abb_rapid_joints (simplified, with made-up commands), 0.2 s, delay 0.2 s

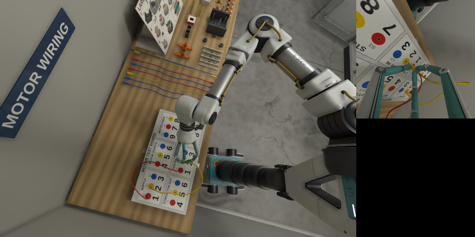R joints 79 58 -94 122 107 -51 -46, 444 -55 97, -12 64 -76, -10 75 65, 10, tips 0 -20 200, 8 1 197, -7 1 196. Torso joints 427. Base. Camera 565 -60 847, -10 -25 -96, -99 -7 12
MoveAbsJ [79.3,58.1,-93.9,121.9,107.1,-51.0,-46.2], v10, fine, tool0;
g_MoveTo 10.4;
Set_thumb [0.0,-20.2,199.8];
Set_index [7.7,1.3,197.4];
Set_middle [-6.7,0.7,196.4];
Set_torso [427.2];
Set_base [0.0,0.0,0.0];

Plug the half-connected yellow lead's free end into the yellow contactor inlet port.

MoveAbsJ [79.3,58.2,-93.7,121.4,107.5,-51.3,-46.7], v10, fine, tool0;
g_MoveTo 9.1;
Set_index [-5.7,-1.0,192.9];
Set_middle [6.9,-0.1,191.5];
Set_base [-0.1,0.0,0.0];
